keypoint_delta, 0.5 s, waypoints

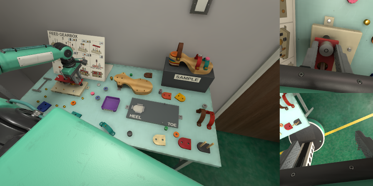R 569 137 130, 0 100 0, 89 0 -46, 110. L -391 586 564, 0 100 0, -24 0 -97, 32. Base. Head 27 52. Camera 659, 0 79 61, 100 0 0

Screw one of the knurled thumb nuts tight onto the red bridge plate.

R500500500500500500500500500 L500500500548500515448499486 B500500500 E500500
